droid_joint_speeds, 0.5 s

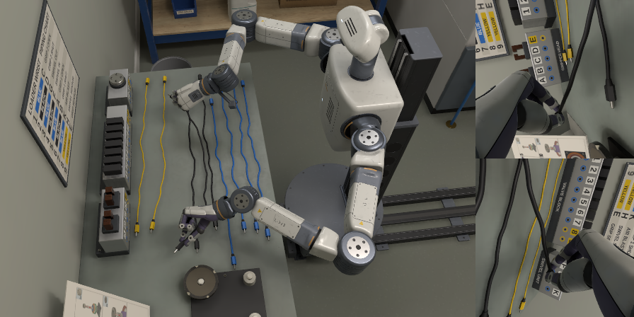R joints 86 33 -81 108 31 -86 7, 638 -137 93, 52 -63 -57, 72 69 -10, 0, tips 14 38 125, 16 56 127, 6 45 64, -10 43 56, -21 42 52. L joints 80 71 -75 110 39 -52 -9, 640 404 92, 56 61 -56, -74 68 0, 0, tips 14 -37 125, 16 -55 127, 7 -44 65, -10 -42 58, -21 -41 52. Torso joints 520. Base. Camera 535 986 1322, -5 -57 -82, -99 12 -2

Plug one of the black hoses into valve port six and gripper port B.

[0.02, -0.07, 0.07, -0.39, 0.40, 0.69, -0.71, 1.00, 0.002, 0.004, -0.002, 0.002, -0.004, -0.002, 0.000, 0.000, -0.003, 0.000, 0.000, 0.000, 0.000, 0.000, 0.000, 0.16, -0.20, -0.04, -0.55, 1.15, 0.33, -1.43, 1.00, 0.002, -0.005, 0.000, 0.003, 0.006, -0.002, 0.000, -0.002, -0.001, 0.000, 0.000, -0.002, 0.000, -0.002, 0.000, 0.000, 0.000, 0.000, 0.000]
